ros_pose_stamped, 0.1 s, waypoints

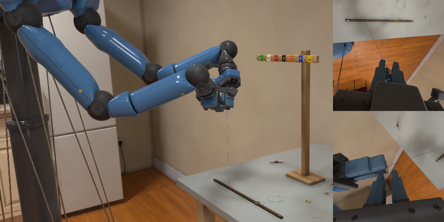R 644 43 307, 17 80 -57, -3 -57 -82, 16. L 672 65 306, 3 -53 -85, 58 -68 45, 15. Base. Camera 817 -1246 559, -27 94 -20, 96 26 -7
right_pose: {position: {x: 0.6444, y: 0.0430, z: 0.3072}, orientation: {x: -0.884, y: 0.051, z: -0.071, w: 0.459}}
right_gripper: {position: 0.0163}
left_pose: {position: {x: 0.6725, y: 0.0648, z: 0.3056}, orientation: {x: 0.913, y: 0.298, z: -0.072, w: 0.268}}
left_gripper: {position: 0.0154}
base: {forward: 0.0000, left: 0.0000, turn_left: 0.000}

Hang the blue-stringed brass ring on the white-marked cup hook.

right_pose: {position: {x: 0.6440, y: 0.0425, z: 0.3073}, orientation: {x: -0.884, y: 0.051, z: -0.071, w: 0.459}}
right_gripper: {position: 0.0113}
left_pose: {position: {x: 0.6724, y: 0.0648, z: 0.3053}, orientation: {x: 0.914, y: 0.298, z: -0.070, w: 0.266}}
left_gripper: {position: 0.0137}
base: {forward: 0.0001, left: -0.0001, turn_left: 0.001}
